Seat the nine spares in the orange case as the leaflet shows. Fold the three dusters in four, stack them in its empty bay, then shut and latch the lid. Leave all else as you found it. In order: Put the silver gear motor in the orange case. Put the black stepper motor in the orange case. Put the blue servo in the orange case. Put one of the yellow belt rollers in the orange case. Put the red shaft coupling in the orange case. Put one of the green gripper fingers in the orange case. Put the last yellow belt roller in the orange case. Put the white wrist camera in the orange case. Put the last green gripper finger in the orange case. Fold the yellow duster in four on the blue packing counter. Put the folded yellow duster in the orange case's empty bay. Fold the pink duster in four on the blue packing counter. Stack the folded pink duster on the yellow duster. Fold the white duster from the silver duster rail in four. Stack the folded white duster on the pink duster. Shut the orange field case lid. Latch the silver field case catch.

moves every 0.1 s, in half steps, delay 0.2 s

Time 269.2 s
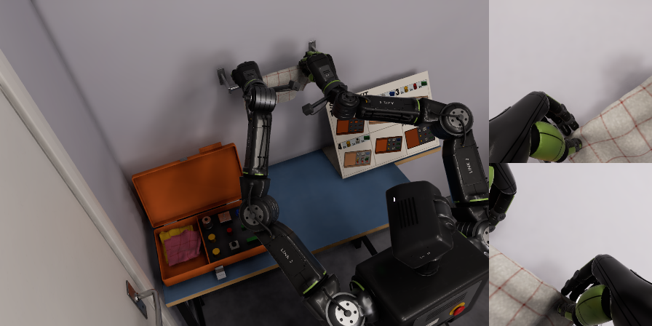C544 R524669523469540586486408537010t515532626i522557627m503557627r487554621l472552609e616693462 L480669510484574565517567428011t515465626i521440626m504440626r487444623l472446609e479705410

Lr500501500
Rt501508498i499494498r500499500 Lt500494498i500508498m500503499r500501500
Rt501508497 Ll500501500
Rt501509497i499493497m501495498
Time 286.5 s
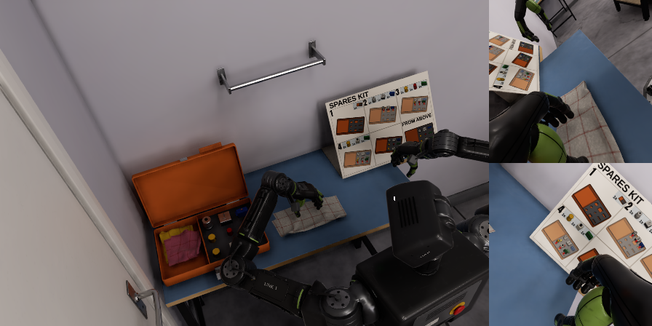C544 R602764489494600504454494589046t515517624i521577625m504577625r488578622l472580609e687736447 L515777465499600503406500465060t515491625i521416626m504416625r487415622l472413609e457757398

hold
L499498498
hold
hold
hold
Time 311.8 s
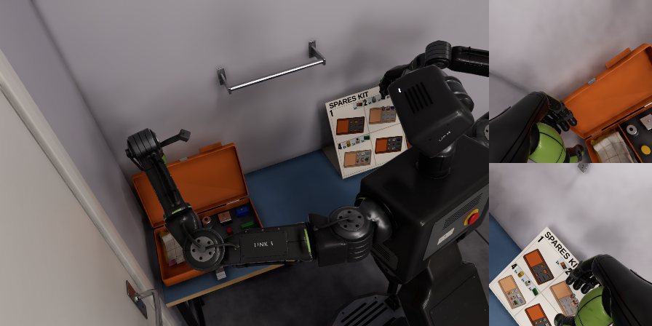C544 R594707518494600503443494582046t515517624i521577625m504577625r488578622l472580609e684682483 L411698449500600496535496406028t515475625i521432626m504432625r487431621l472429609e450684371

L538520573492508506500t500498500i500502500m500501500
L544522575492510506500t500496499i500503500m500502500
L544522575493510508500t500493498i499504499m500502499
L542522575493510508500t500502500i500499500m500499500
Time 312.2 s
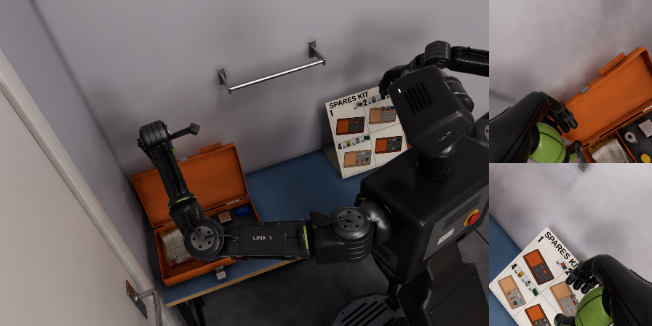C544 R594708518494600503443494582046t515517624i521577625m504577625r488578622l472580609e683682483 L416702460497600491531492405018t516469623i521437625m504434625r487436621l472434609e451685380

L542522575492510506500t500501500i500500501m500501500
L539522574494510505500t500497500i500502500
L537522571494508505500t501492498i500505498m500503499
L532522564494506505500t500504501i500498500m500499500e525492563
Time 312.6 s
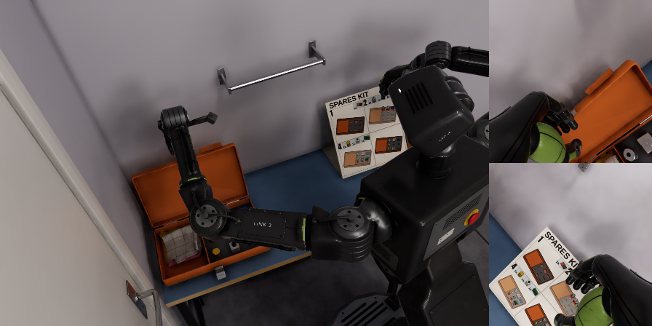C544 R594708518494600503443494582046t515517624i521577625m504577625r488578622l472580609e684682483 L424708477491599485524488404016t515468623i521438625m504435625r487436621l472434609e453685394

L524520557496506506500t499507502m500500501
L519518551
L517518545499504503500
L512516536
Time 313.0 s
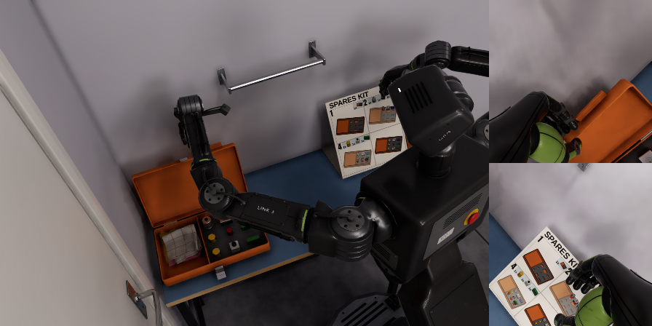C544 R594708518494600503443494582046t515517624i521577625m504577625r488578622l472580609e684682483 L430713492487597481519484403016t515468624i521438625m504436625r487436621l472434609e458684408

L507510525498502501500
L503504512
hold
L500498496
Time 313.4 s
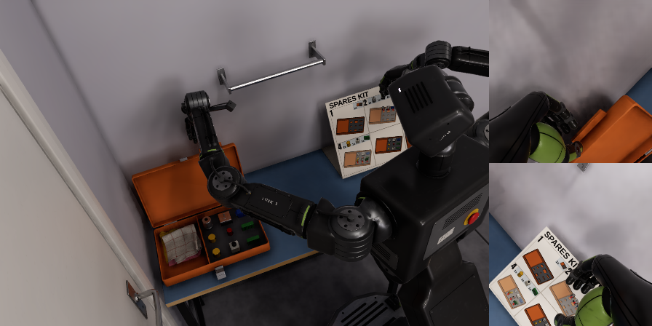C544 R594708518494600503443494582046t515517624i521577625m504577625r488578622l472580609e684682483 L433716500486597480517482403018t515470624i521437625m504437626r487436621l472434609e463684417

hold
hold
L501504497
L501510497501498502500
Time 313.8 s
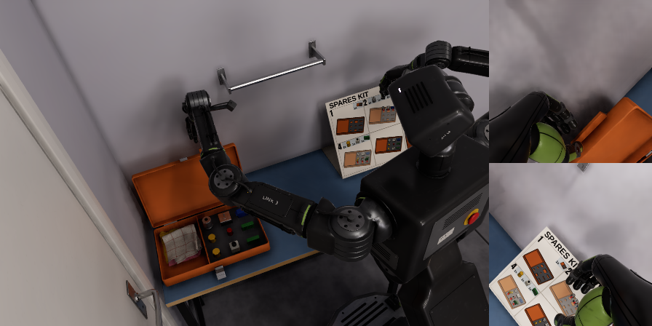C544 R594708518494600503443494582046t515517624i521577625m504577625r488578622l472580609e684682483 L433717501486597480517482403018t515470624i521437625m504437626r487436621l472434609e463684417

L500514496
L501516493
L501512493
L501506493
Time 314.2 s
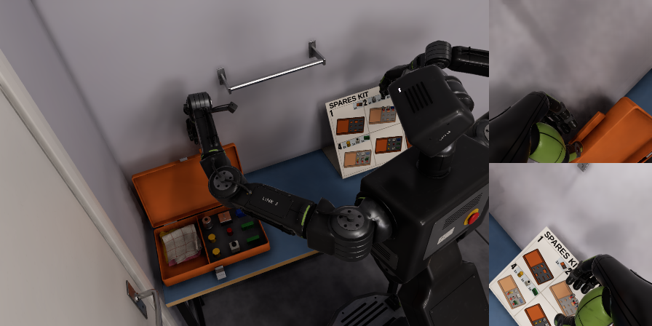C544 R594708518494600503443494582046t515517624i521577625m504577625r488578622l472580609e684682483 L433718501485597480518483403018t515470624i521437625m504437626r487436621l472434609e462686416

L502502490
L505498487503500501500
L505494482505500502500
L506490475505498502500
